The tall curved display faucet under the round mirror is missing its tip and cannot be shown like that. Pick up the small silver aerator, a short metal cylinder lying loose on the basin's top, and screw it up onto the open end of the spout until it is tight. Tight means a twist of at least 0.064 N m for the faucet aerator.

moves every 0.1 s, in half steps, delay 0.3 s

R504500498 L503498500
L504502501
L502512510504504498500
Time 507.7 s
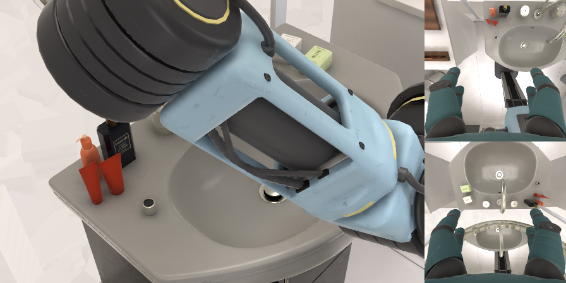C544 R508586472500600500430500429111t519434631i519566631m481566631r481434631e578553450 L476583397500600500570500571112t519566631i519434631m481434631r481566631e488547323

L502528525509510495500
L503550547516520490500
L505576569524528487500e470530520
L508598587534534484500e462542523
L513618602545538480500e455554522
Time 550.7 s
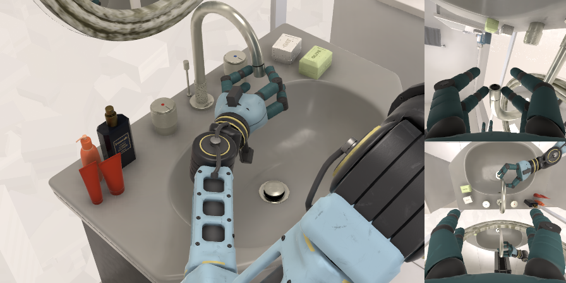C544 R508586471500600500430500429111t519434631i519566631m481566631r481434631e578553450 L513662452538506592409519536049t519532631i519467631m481481629r481519629e496652325

Lr500507501
hold
L504498498
Lm500499500
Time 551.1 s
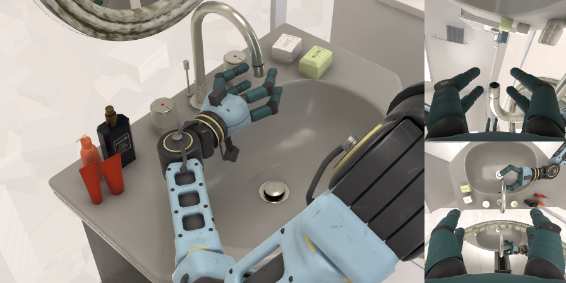C544 R507586472500600500430500429111t519434631i519566631m481566631r481434631e578553450 L512661452559500581421521558049t519532631i519467631m481470631r481529631e498653333

Lt500502500i500498500m500502500r500499500
Lm500507501r500493501
Lm500514498r500486498
Lm500514497r500486497
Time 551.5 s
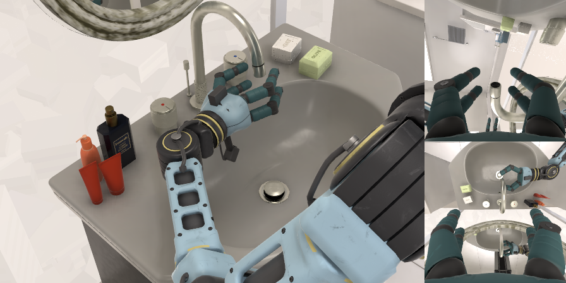C544 R508586472500600500430500429111t519434631i519566631m481566631r481434631e578553450 L513661452559500581421521558049t519533631i519467631m481468631r481532631e497653333

Lm500514497r500486497
Lm500513496r500487496
Lm500513495r500487495
Lm500513495r500487495
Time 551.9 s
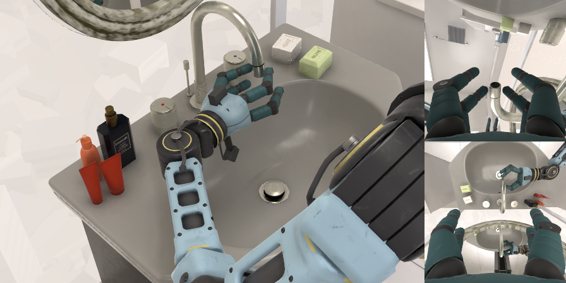C544 R508586472500600500430500429111t519434631i519566631m481566631r481434631e578553450 L513661452559500581421521558052t519534631i519466631m481481630r481519629e497653333

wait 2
L504500498499490502500
L505500497497478503500
L508500496492456506500
L508500496489442509500
L511496499489440509500
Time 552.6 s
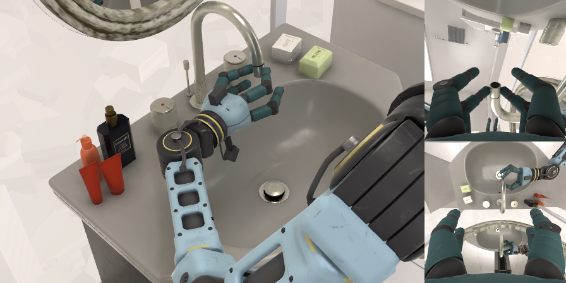C544 R508586472500600500430500429111t519434631i519566631m481566631r481434631e578553450 L513661452559500581421521557052t519534631i519466631m481484629r481516629e498653333

L516494500494446508500
L511494499498452506500e386392524
L507496498498454506500m500511496e403400544
L504498498494444508500m500508497r500484494
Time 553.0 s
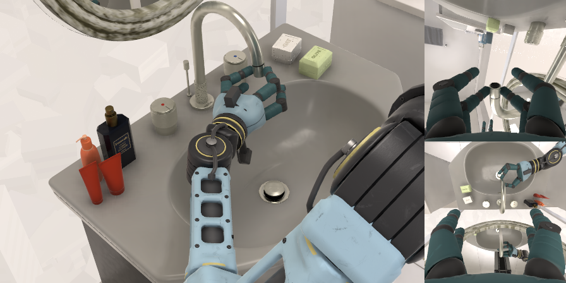C544 R508586471500600500430500429111t519434631i519566631m481566631r481434631e578553450 L513661452535507593408519534052t519534631i519466631m481484629r481516629e496651324

L504500498487432512500
L507502498484424513500m500510497
L508504499481420513500
L510504501481420513500m500511496r500487495e570558593
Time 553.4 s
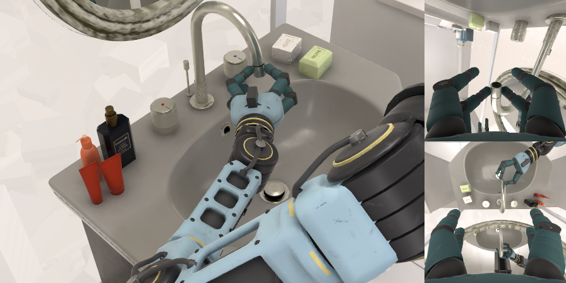C544 R507586472500600500430500429111t519434631i519566631m481566631r481434631e578553450 L514660452513507599402518512052t519534631i519466631m481486628r481518629e481638328

L510504503483418511500e590560602
L510504503484418513500
L509504505485416511500
L508504506485416511500
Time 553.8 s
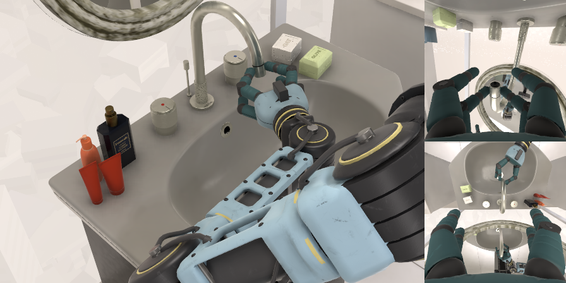C544 R508586471500600500430500429111t519434631i519566631m481566631r481434631e578553450 L514660452467514594406510466053t519534631i519466631m481484629r481516629e487643340

L508504506487420510500
L507502504488434508500
L504502501491450505500
L503502500492470504500
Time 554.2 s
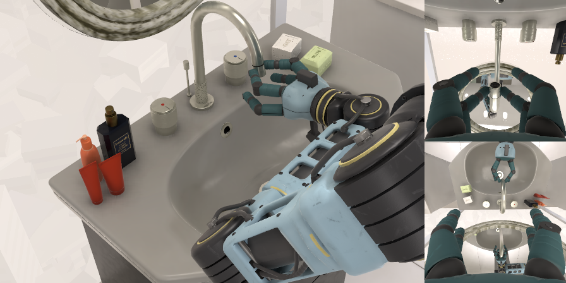C544 R508586471500600500430500429111t519434631i519566631m481566631r481434631e578553450 L514661452430516569430501429053t519534631i519466631m481483629r481515628e504651356

hold
L500502497497494500500
hold
hold
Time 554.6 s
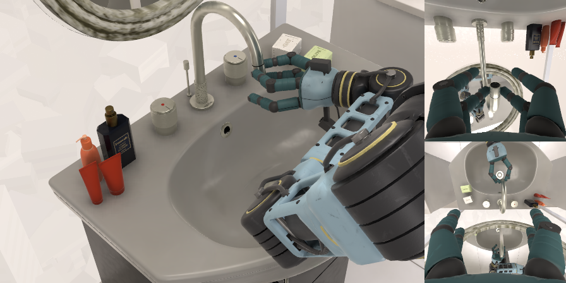C544 R508586472500600500430500429111t519434631i519566631m481566631r481434631e578553450 L515661452411516543455494411053t519534631i519466631m481484629r481516629e518651367

Lm500509497r500492497
Lm500502499r500498499
L498504496503512497500t500501500i500499500m500499500r500501500
L497502495504530495500m500498500r500502500
L492502494509558492500t500498500i500502500
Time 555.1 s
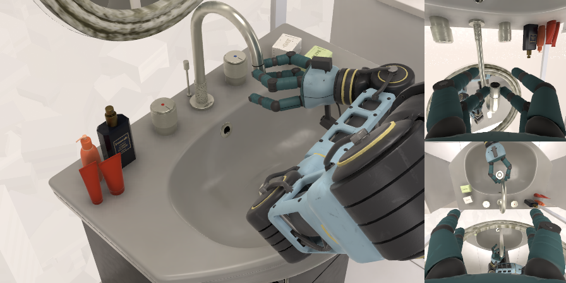C544 R508586472500600500430500429111t519434631i519566631m481566631r481434631e578553450 L515660452410516541457493410053t519534631i519466631m481484629r481516629e519651368

L492500491513582488500
L492498488516600484500
L493498486516608484500
L492496488519610484500m500490501r500510501
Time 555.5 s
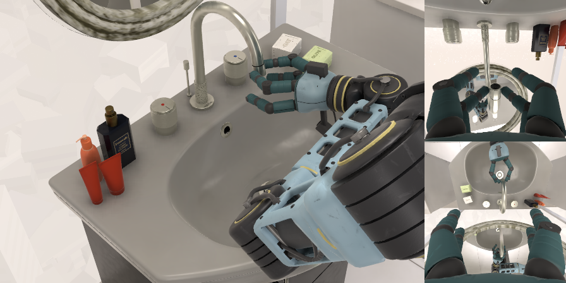C544 R508586472500600500430500429111t519434631i519566631m481566631r481434631e578553450 L514661452420517557441497419052t519534631i519466631m481481629r481518629e513652363

L493498489517608483500m500489501
L495500491512590486500m500489501r500510501
L495502491508568491500r500506501
L497502495505552494500r500505501e478472461
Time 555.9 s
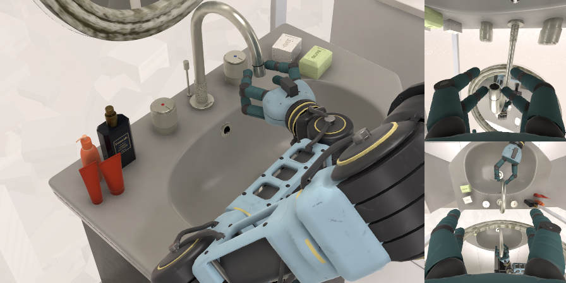C544 R508586472500600500430500429111t519434631i519566631m481566631r481434631e578553450 L513661452465515593407509464049t519533631i519467631m481477630r481522629e491646342

L497500497505542494500
L506494502508542494500
L507494504507540495500m500499501
L500502503504538498500e645628465
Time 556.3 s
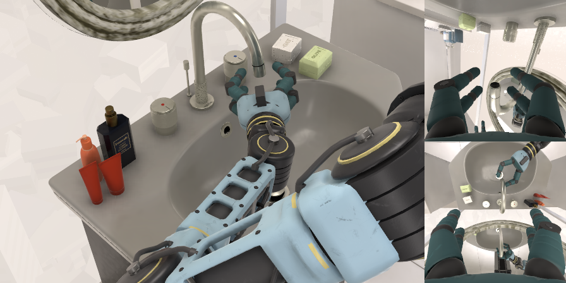C544 R508586472500600500430500429111t519434631i519566631m481566631r481434631e578553450 L513661452500511599401515499049t519533631i519467631m481469630r481530630e481637330

L487514494500534497500e650620480
L479518488501532496500e617584501
L483512489505534494500
L491502495508536494500
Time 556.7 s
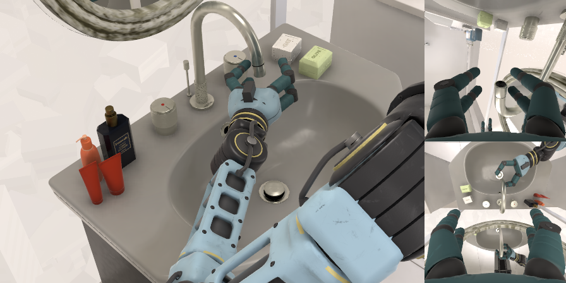C544 R508586472500600500430500429111t519434631i519566631m481566631r481434631e578553450 L515659453526506596405518525049t519533631i519467631m481468631r481531631e489646325

L494498500508538494500
L496496502507538495500
L497496500507534495500
hold
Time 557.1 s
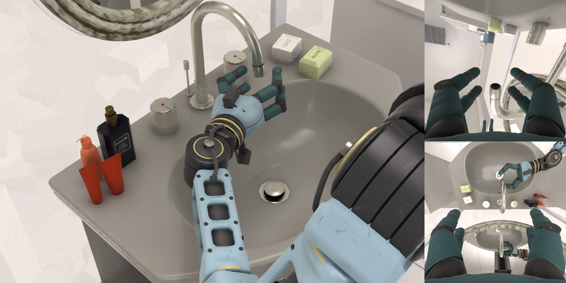C544 R508586471500600500430500429111t519434631i519566631m481566631r481434631e578553450 L513662452542504591411520540049t519533631i519467631m481468631r481531631e504656326

hold
hold
hold
hold
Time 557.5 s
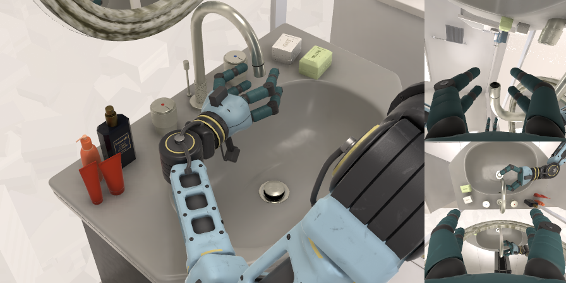C544 R508586472500600500430500429111t519434631i519566631m481566631r481434631e578553450 L512661452558500581421521557049t519533631i519467631m481468631r481531631e502655333

Lt500502500i500499500m500504500r500495501
Lm500508501r500495502
Lm500514497r500486497
Li500499500m500514497r500486497
Lm500514497r500486497
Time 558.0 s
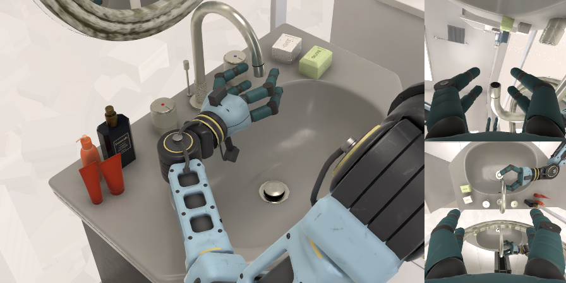C544 R508586472500600500430500429111t519434631i519566631m481566631r481434631e578553450 L513661452559499581421521558049t519533631i519467631m481468631r481531631e502655334

Lm500513496r500487496
Lm500513495r500487495
Lm500513495
hold
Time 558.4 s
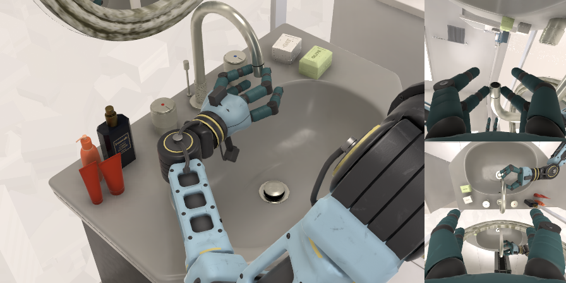C544 R508586472500600500430500429111t519434631i519566631m481566631r481434631e578553450 L513661452559499581421521558052t519534631i519466631m481483629r481517629e502655334

hold
L503498500e487494503
Le467480499
Le449468496
Le440458497
L501498498499496502500e448462493
L504500498497486503500e467474483
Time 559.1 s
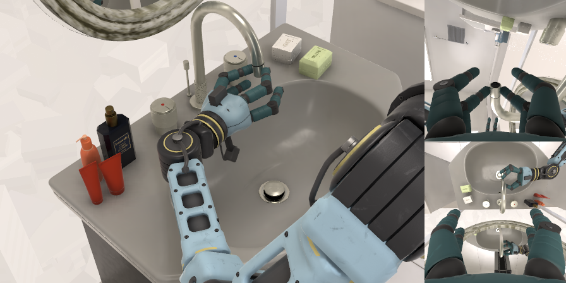C544 R508586472500600500430500429111t519434631i519566631m481566631r481434631e578553450 L513661452559499581421521558052t519534631i519466631m481484629r481516629e500654333

L505500497495470506500
L508500496491450508500
L510498498488434511500
L513496497488426511500
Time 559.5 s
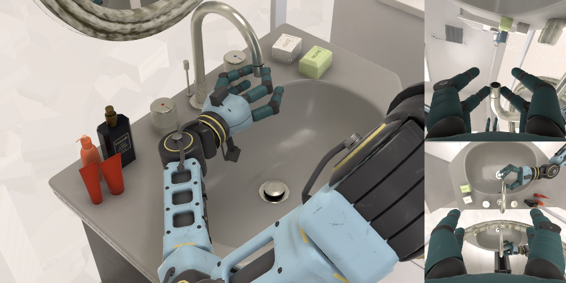C544 R508586472500600500430500429111t519434631i519566631m481566631r481434631e578553450 L513661452556500583419521555052t519534631i519466631m481484629r481516629e492649332

L511496499491422511500e462464502
L511496499491420511500e480482527
L511498499488418511500e508512546
L512500502484418513500e539540562
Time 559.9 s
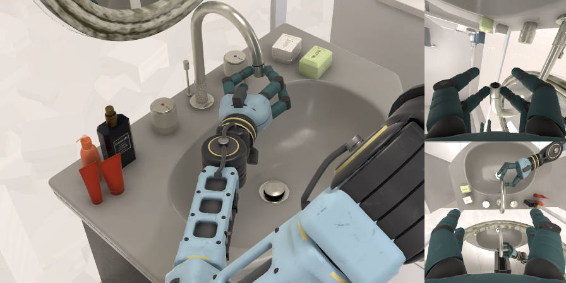C544 R508586471500600500430500429111t519434631i519566631m481566631r481434631e578553450 L513661451524508597404518522052t519534631i519466631m481484629r481516629e490646324

L512500502484418513500e568556575
L510500503484420513500
L509500505485418511500
L508500506485418511500
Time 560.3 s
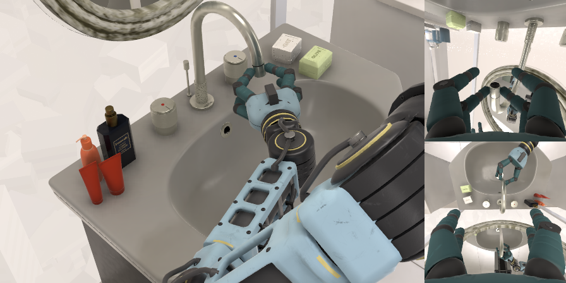C544 R508586472500600500430500429111t519434631i519566631m481566631r481434631e578553450 L514661451480513597403512478052t519535631i519466631m481484629r481515628e489646329

L508500506485418511500
L506500508485418511500
L505500507488424511500e609496610
L505500507491436508500e579480598
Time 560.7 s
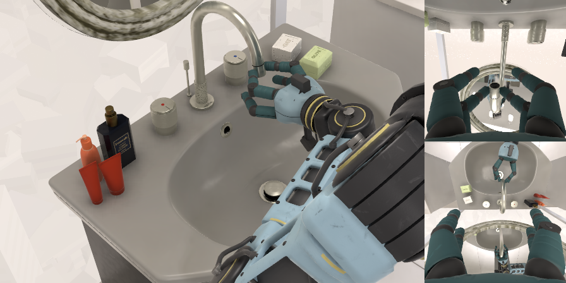C544 R508586471500600500430500429111t519434631i519566631m481566631r481434631e578553450 L514661452440517578421503439052t519535631i519466631m481483629r481515628e504655342

L502500504493456505500e546476576
L502500501496474502500
hold
L498500499
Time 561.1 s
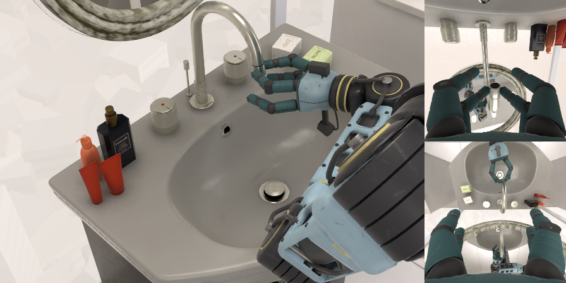C544 R508586472500600500430500429111t519434631i519566631m481566631r481434631e578553450 L515661452415516551448495415052t519535631i519466631m481484629r481515628e521656359

hold
hold
Lm500507498r500494498
L498500499500502500500m500501500r500499500
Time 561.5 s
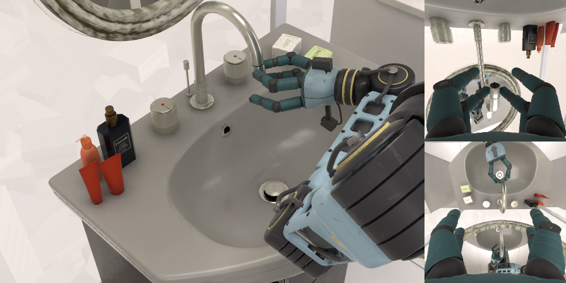C544 R508586472500600500430500429111t519434631i519566631m481566631r481434631e578553450 L515661452410516540458493410052t519535631i519466631m481484629r481515628e524654364

L497500497503514497500t500502500i500498500m500498500r500502500
L495500496504532495500t500501500i500499500m500498500r500502500
L492500494509558492500t500498500i500502500
L492500491513582488500t500497500i500502500
L492498488517598486500e348476370
L492496488519608484500m500499500r500501500
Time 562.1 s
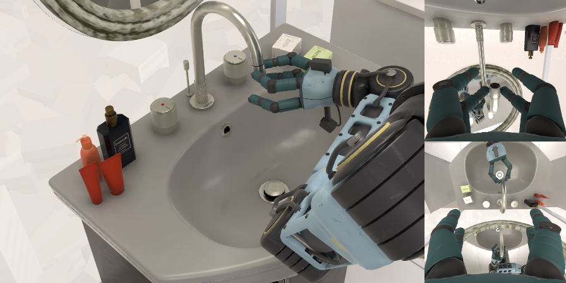C544 R508586472500600500430500429111t519434631i519566631m481566631r481434631e578553450 L515661452413517546452494412054t519536631i519465631m481481630r481517629e522655362

L493496489519610484500m500499500
L492498491517610483500m500499500
L494498492516604484500r500501500
L494496495514598486500m500490501r500511502
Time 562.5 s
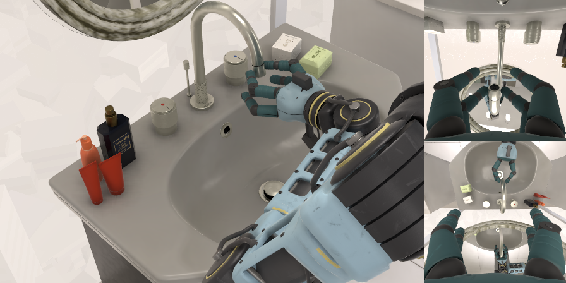C544 R508586472500600500430500429111t519434631i519566631m481566631r481434631e578553450 L513661452445517582417504444050t519533631i519467631m481481630r481518629e501653344

L495500496510594488500m500489501r500512502
L491510495509594489500m500490501r500511502e574564481
L485516493508590491500e572562524
L485512490509574489500e546540551
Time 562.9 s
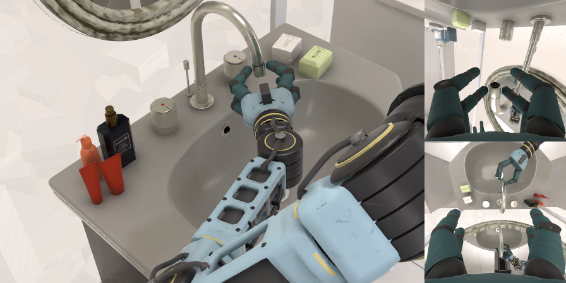C544 R508586472500600500430500429111t519434631i519566631m481566631r481434631e578553450 L513660452499509600401516498049t519533631i519467631m481478630r481521629e486643328

L491502492511556491500r500502500
L498498496508534494500m500499500
hold
hold
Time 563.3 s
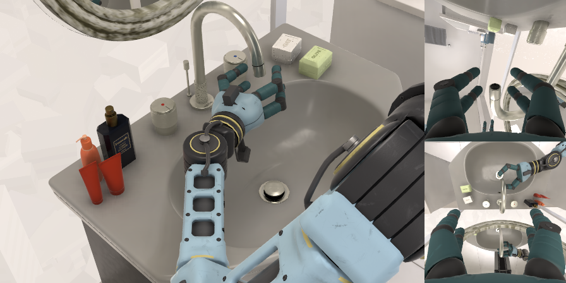C544 R508586471500600500430500429111t519434631i519566631m481566631r481434631e578553450 L513661452547504588413520545049t519533631i519467631m481469631r481531631e495651328

hold
hold
hold
hold
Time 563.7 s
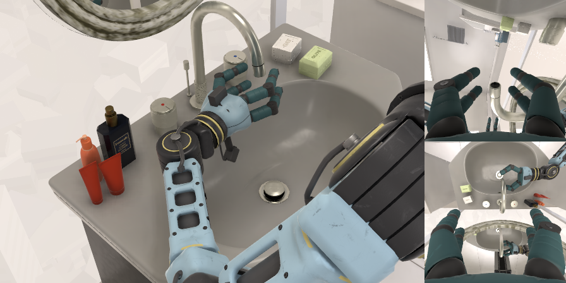C544 R508586472500600500430500429111t519434631i519566631m481566631r481434631e578553450 L512661452559499581421521558049t519533631i519467631m481468631r481532631e495651333

hold
hold
hold
Lt500502500i500499500m500509500r500490500
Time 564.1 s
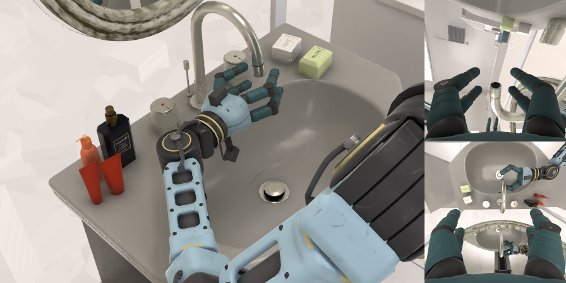C544 R508586472500600500430500429111t519434631i519566631m481566631r481434631e578553450 L513661452559499581421521558049t519533631i519467631m481468631r481532631e495651333

Lm500508501r500492501
Lt500501500m500514497r500486497
Li500499500m500514497r500486497
Lm500513496r500487496
Lm500513495r500487495
L503498500m500513495r500487495
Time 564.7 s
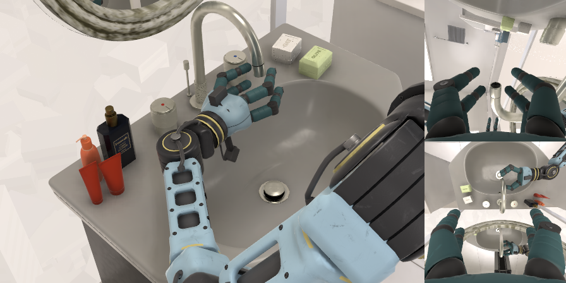C544 R508586472500600500430500429111t519434631i519566631m481566631r481434631e578553450 L513661452559499581421521558051t519534631i519467631m481476631r481524631e495651333

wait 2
L503498500499498502500t500488500i500512500m500494503r500505502
L503498500499496502500
Lt500488500i500512500m500495502
Lt500497499i500504499m500505500r500496500
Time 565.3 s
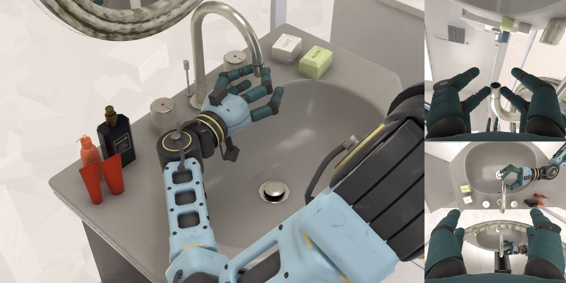C544 R508586472500600500430500429111t519434631i519566631m481566631r481434631e578553450 L513661452559499581421521558052t519534631i519466631m481485628r481516629e495651333

Lt500491496i500515495m500518494r500482494
Lt500496500i500504500m500502500r500498500
Lt500494499i500508498m500507497r500493498
Lt500491497i500514495m500518492r500483493
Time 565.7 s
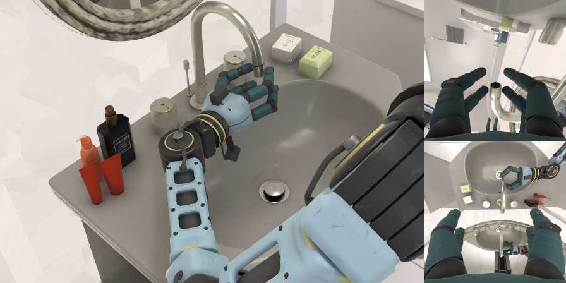C544 R508586472500600500430500429111t519434631i519566631m481566631r481434631e578553450 L513661452558500582420521557027t519521631i519478631m481481631r481520631e495651332

Lt500507501i500496501m500523489r500478490
Lt500519502i500487503
Li500487504m500521490
Lt500513501i500488502
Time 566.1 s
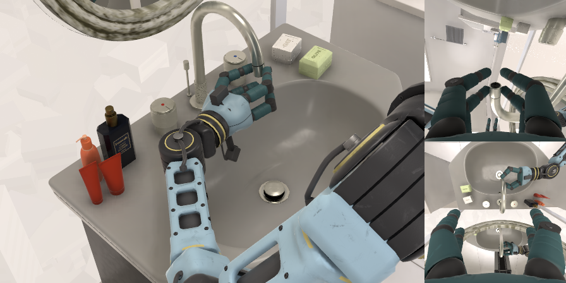C544 R508586472500600500430500429111t519434631i519566631m481566631r481434631e578553450 L513661452558500582420521557009t519513629i519488628m481484630r481517630e495651332

Li500490500
Li500490500
Li500491500
hold
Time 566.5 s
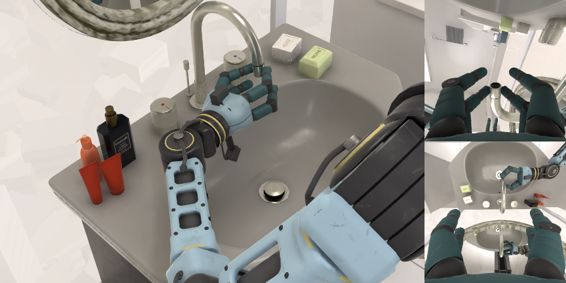C544 R508586472500600500430500429111t519434631i519566631m481566631r481434631e578553450 L513661452558500582420520557037t519532631i519478631m481485630r481516630e495651332

hold
hold
L503500497499490502500
L505500497496478502500
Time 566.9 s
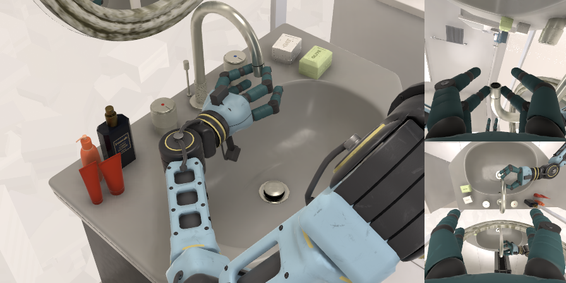C544 R508586472500600500430500429111t519434631i519566631m481566631r481434631e578553450 L513661452558500582420520557050t519534631i519467631m481485630r481516630e495651332

L507500495492458506500
L508500496489442509500
L513496497491432511500
L513494497492432509500e413420500
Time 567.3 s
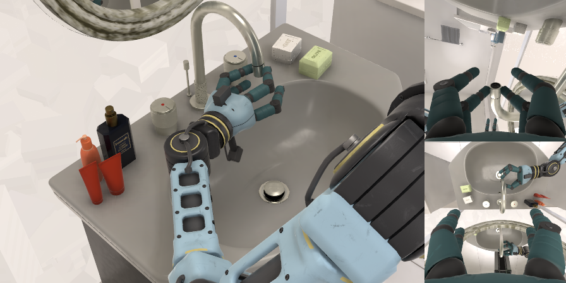C544 R508586472500600500430500429111t519434631i519566631m481566631r481434631e578553450 L513661452552502585416520551052t519534631i519466631m481485630r481516630e495651330

L510496498494430508500
L508498496489426509500m500519492
L508500496487422512500m500518492r500477490
L508500496483420514500
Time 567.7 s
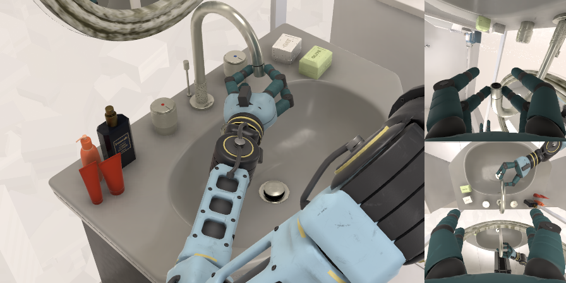C544 R508586471500600500430500429111t519434631i519566631m481566631r481434631e578553450 L514661452524508597404518522052t519534631i519466631m481486629r481517630e489645324

L508502499484420513500m500519491r500478490
L508502499484420513500e583558591
L507502501485422511500
L507502501487424510500
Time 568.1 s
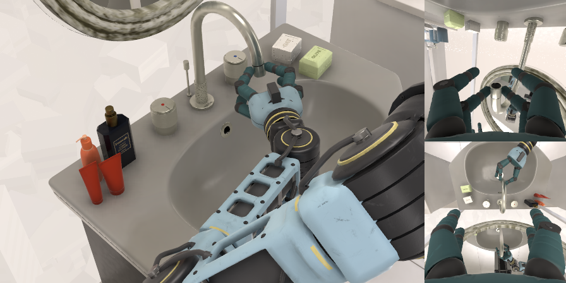C544 R508586472500600500430500429111t519434631i519566631m481566631r481434631e578553450 L514661452483512598403513482052t519534631i519466631m481486629r481517630e486643332

L506502502488428508500
L505502504488434508500
L502502504491442508500
L500502503492448506500
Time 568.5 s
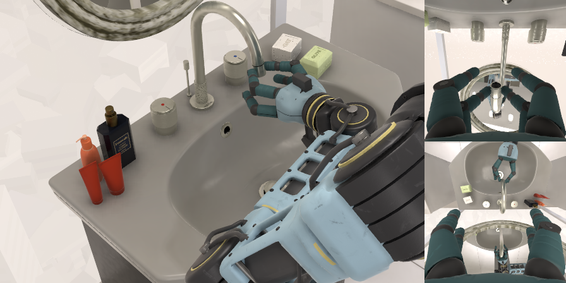C544 R508586471500600500430500429111t519434631i519566631m481566631r481434631e578553450 L515661452440517578421503439052t519534631i519466631m481486628r481517631e499652346

L497502503493456505500
L496502502493464505500
L494502500495474503500
L494502500496482502500
